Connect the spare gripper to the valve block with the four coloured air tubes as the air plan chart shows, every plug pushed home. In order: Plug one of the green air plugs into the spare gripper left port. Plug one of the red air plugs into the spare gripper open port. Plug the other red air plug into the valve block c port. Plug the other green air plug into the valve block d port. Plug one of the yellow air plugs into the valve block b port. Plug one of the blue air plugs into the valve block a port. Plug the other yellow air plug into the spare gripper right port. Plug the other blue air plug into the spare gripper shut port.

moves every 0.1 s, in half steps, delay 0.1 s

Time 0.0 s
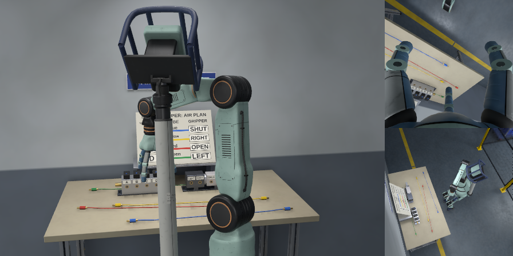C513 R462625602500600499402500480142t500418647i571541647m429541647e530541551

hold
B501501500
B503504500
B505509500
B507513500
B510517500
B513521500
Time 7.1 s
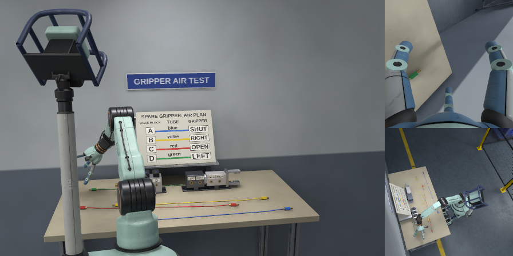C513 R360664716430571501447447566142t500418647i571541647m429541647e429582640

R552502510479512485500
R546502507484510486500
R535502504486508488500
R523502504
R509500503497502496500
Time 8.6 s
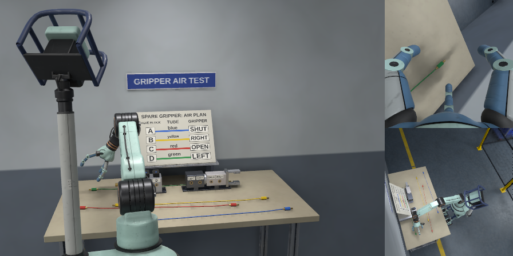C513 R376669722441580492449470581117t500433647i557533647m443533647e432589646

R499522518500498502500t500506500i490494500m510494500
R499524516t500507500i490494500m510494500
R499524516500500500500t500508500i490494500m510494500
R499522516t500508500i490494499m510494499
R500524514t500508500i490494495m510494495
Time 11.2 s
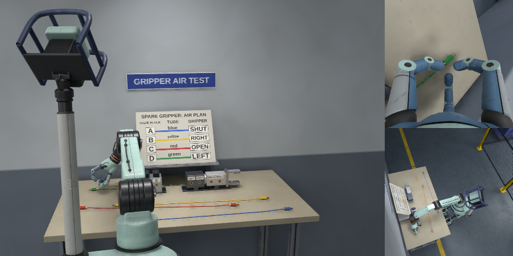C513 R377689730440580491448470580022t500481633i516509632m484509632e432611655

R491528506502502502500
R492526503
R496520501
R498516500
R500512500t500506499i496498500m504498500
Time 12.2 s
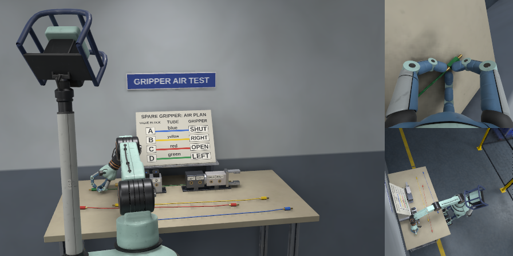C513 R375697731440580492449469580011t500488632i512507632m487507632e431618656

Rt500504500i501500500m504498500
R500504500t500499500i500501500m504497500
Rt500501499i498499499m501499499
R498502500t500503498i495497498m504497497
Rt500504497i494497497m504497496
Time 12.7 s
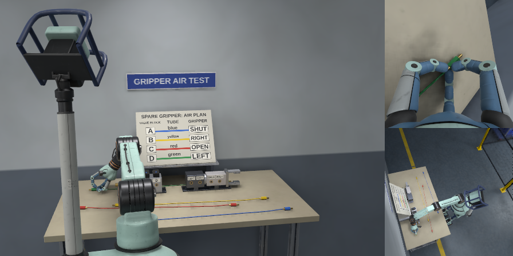C513 R375697731440579492449469580007t500490633i513507632m491505633e431618656

R500500500
Rt500505497i494497497m505497496
Ri494496497m506496495
Ri496497498m505497496
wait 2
R500484498
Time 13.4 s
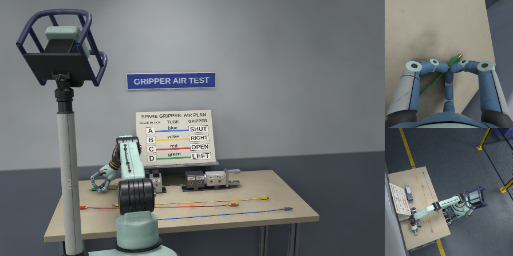C513 R375697731440579492449469580005t500490633i509505630m491506633e431618656

R499464494
R500440490
R502418488
R503398483501502504500
R504384477502508510500i498499500m505495496
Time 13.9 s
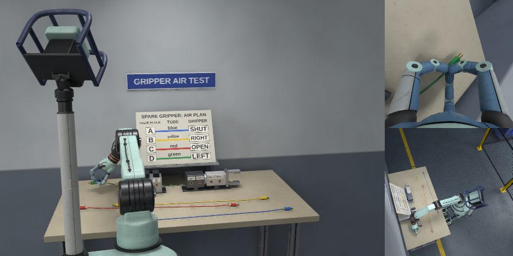C513 R375685729440579492449469580002t500491633i507504629m492506633e432607653

R506378475502516522500
R506378473503522532500t500505497m506495495
R506378473506526538500t500506496i497499498m507494494
R505378471506526539500i498499499m506495495
R506382473504526538500i497498498m507494494
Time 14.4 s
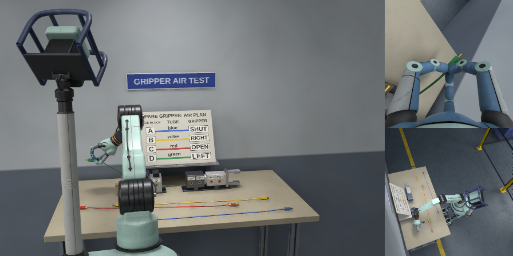C513 R376651723423564507472456585002t500491633i506504629m492506633e438577639

R506384473504526538500t500505497i498499499m506495495
R506384473506524539500i499499500m506495496
R504382473506524539500
R506380475506526539500
R508380476506528538500i498499499
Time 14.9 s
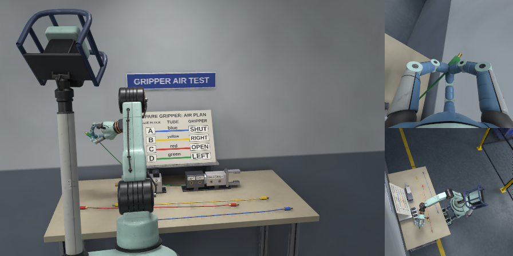C513 R377618716410532531511448585002t500491633i506504630m492507633e443558619

R509382480513528532500t500506496m507494494
R512380484523528527500t500505497m506494495
R514386488526528520500t500506496
R515388490525528518500t500505497
R515392494525526518500t500506496m507494494
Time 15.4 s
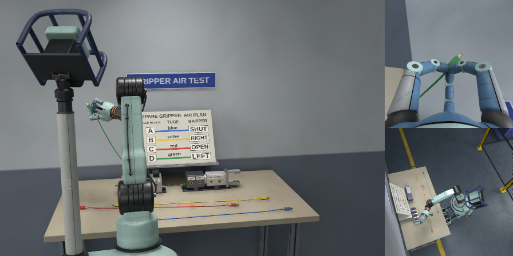C513 R380584712418500557547444568002t500491633i506504630m492507633e445546598

R518394497527526518500t500505497m506494495
R520396499525526518500
R520400499525526516500t500506496i497498498m507494494
R518404499525526516500
R518406499523526517500i496497498m508493494
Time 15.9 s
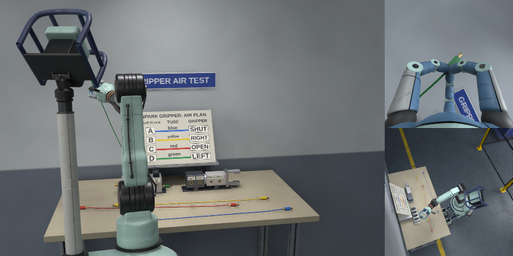C513 R386554712436473572570440540002t500492633i506504630m492507633e447543586

R516410499521524517500
R516410499523522515500
R516414499523522515500t500507495m508493493
R516416501521522515500
R516418501521522515500
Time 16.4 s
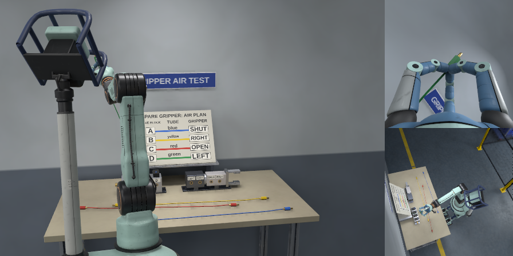C513 R391528712458450576583446510001t500492633i506503630m492507634e447542584

R514420500520522513500
R514422500518520513500
R514426500518518513500
R511426494518518513500
R506428489518520511500
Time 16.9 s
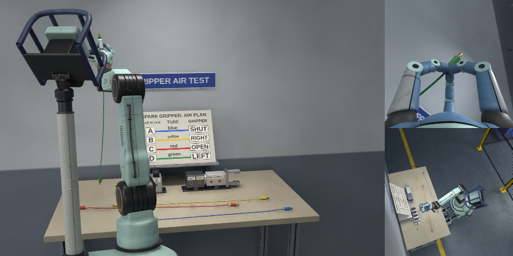C513 R396506712480433571589457484001t500492633i506503630m492507634e445543588

R501432482516518510500
R498438474513512508500
R492446461507500505500
R486456452500492502500t500506496i497498498m507494494
R481468442498488500500t500505497i498499499m506494495
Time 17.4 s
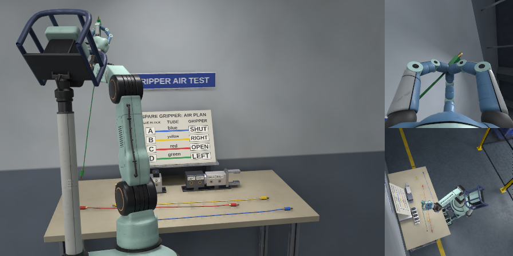C513 R396488706494424564589467469001t500492633i506503630m492507634e443544589

R474480441498486498500
R470490440498486498500
R470498440496488499500t500506496i497498498m507494494
R468504440496488499500t500507496
R468508440498486498500t500507495i496497497m508493493
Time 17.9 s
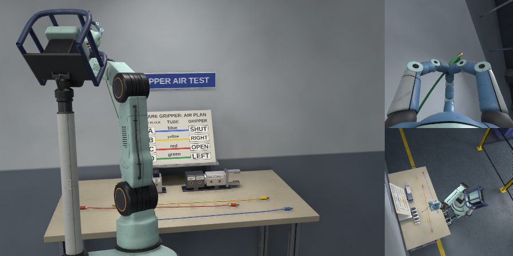C513 R390483691487425565592466480001t500492633i506504630m492507634e449541579

R468510440498486498500
R468508442498488498500
R468508442498488498500
R466510443498486498500
R468510440498486498500
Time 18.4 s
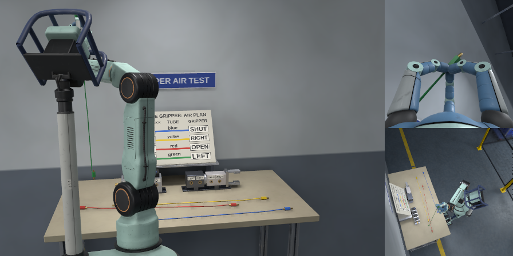C513 R380486673478428565593465493001t500492633i506504630m492507634e457541573

R469510444496488499500
R474508452498490498500
R478504463500490498500
R486502476
R492502485500496500500t500506496i497498498m507493494
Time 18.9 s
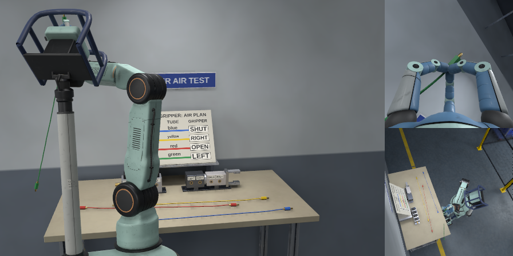C513 R371488659470430565593464504001t500492633i506504630m492507634e463541571

Ri498499499m506494495
hold
hold
R504512501
R511524502
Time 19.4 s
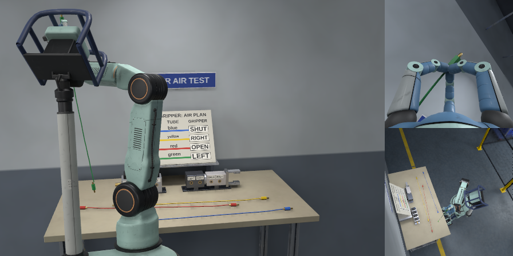C513 R370488657469430564593464505001t500492634i506504631m492507634e464541571

R519542505
R528558510
R537574514
R548590521498502500500i497498498m507493494
R557594525494508501500t500507495i496497497m508493493
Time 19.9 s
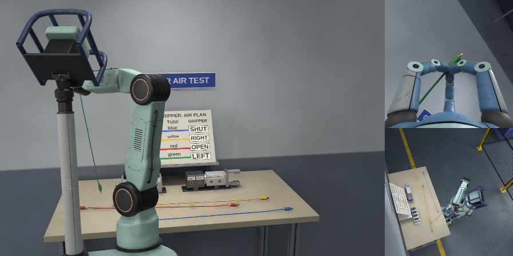C513 R377502659469430564593464506001t500492634i506504631m492507634e466541567

R564598530488514500500
R569596536482522501500
R573592539476530500500
R576592542474536500500
R578586544474536500500
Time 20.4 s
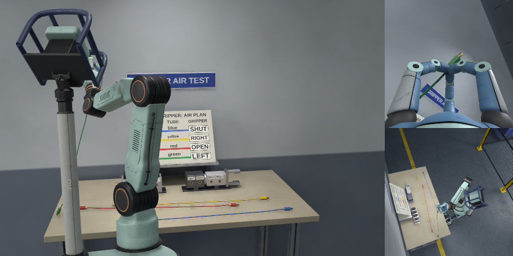C513 R395529668479439576593463496001t500492634i506504630m492507634e467542561

R578586546472536501500
R578586546472536501500
R578586546472534501500
R578586546472534501500
R578586546471536499500
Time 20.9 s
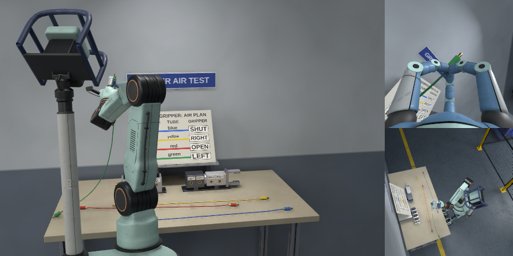C513 R418553680506459591588460476001t500492634i506504630m492507634e463541561

R578586544474536500500
R581588540474532500500
R585590535470526501500
R588588528468510503500
R587586524468496505500
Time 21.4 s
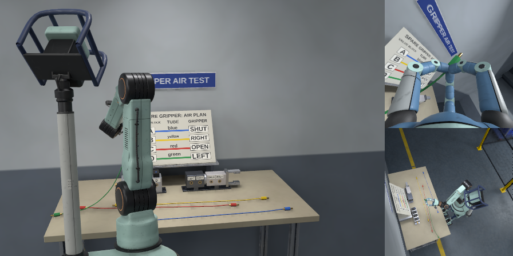C513 R441577691533482593579451463001t500492634i506504630m492507634e454540568

R590586520467490507500
R590588518467488507500
R590588516467488507500
R595592513465488508500
R595590511466488505500
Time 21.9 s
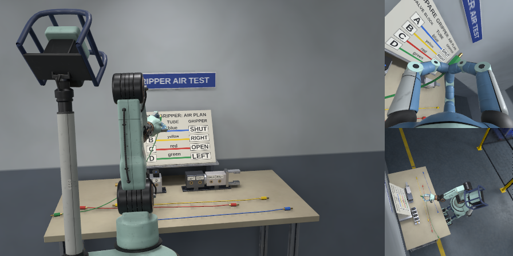C513 R465602696524511596584448485001t500492633i506504630m492507634e448540568

R593588511466488505500
R589588512467488507500
R587592510469488507500
R579598510468488505500
R568604509468488505500
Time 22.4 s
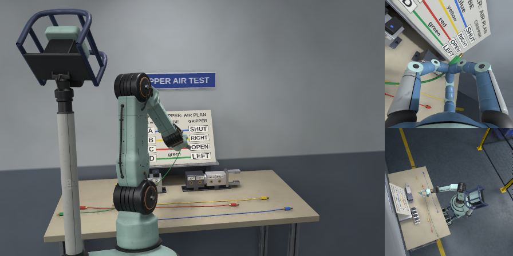C513 R490628699511541591588453510001t500492633i506504630m492507634e451543587

R554608508468484503500
R537610506469482499500
R521610503471482497500
R509604503473484498500
R503598504473484498500
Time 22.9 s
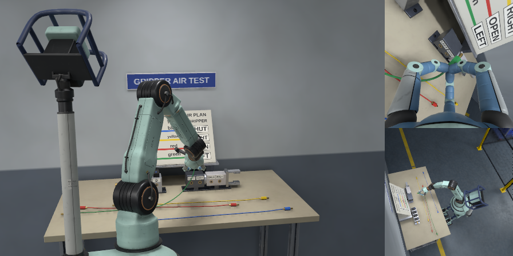C513 R503658701497565576585461536001t500492633i506504630m492507634e467552608

R499592504478486500500
R497584509486492500500
R498572512t500505497i498498499m506494495
R497550517t500506496i497498498m507493494
R495526519
